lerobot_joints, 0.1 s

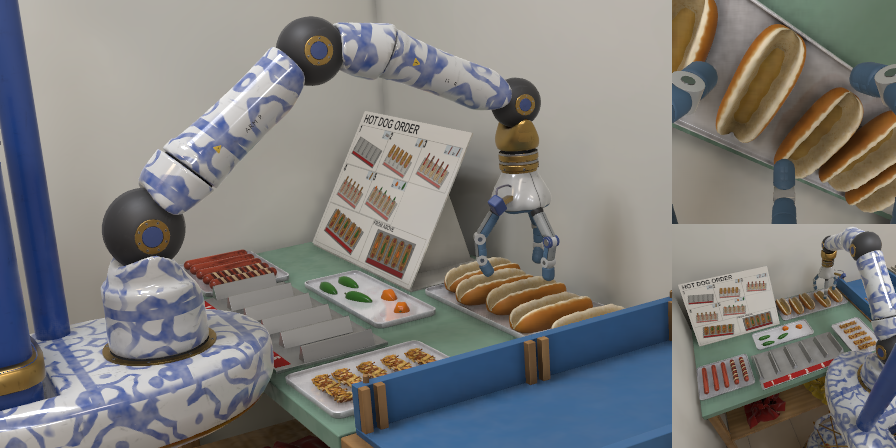R joints 3 45 -7 71 4 64 -104, 624 -76 107, -1 -2 -100, -6 100 -2, 94, tips 0 -56 147, 47 28 147, -47 28 147. Torso joints 547. Base. Camera -297 -1445 609, 40 89 -24, 90 -43 -9
{"j1.pos": 3.2, "j2.pos": 45.3, "j3.pos": -7.0, "j4.pos": 71.3, "j5.pos": 4.5, "j6.pos": 63.9, "j7.pos": -103.5, "grip.pos": 66, "thumb_x.pos": 0.0, "thumb_y.pos": -55.6, "thumb_z.pos": 147.1, "index_x.pos": 47.5, "index_y.pos": 27.7, "index_z.pos": 146.9, "middle_x.pos": -47.5, "middle_y.pos": 27.6, "middle_z.pos": 146.9, "t1.pos": 547.5, "forward.pos": 0.0, "left.pos": 0.0, "turn_left.pos": 0.0}

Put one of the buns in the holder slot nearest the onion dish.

{"j1.pos": 3.2, "j2.pos": 46.5, "j3.pos": -6.9, "j4.pos": 70.2, "j5.pos": 4.5, "j6.pos": 63.8, "j7.pos": -103.4, "grip.pos": 66, "thumb_x.pos": 0.0, "thumb_y.pos": -55.5, "thumb_z.pos": 147.1, "index_x.pos": 47.5, "index_y.pos": 28.0, "index_z.pos": 146.7, "middle_x.pos": -47.5, "middle_y.pos": 28.0, "middle_z.pos": 146.7, "t1.pos": 547.4, "forward.pos": 0.1, "left.pos": 0.1, "turn_left.pos": 0.0}
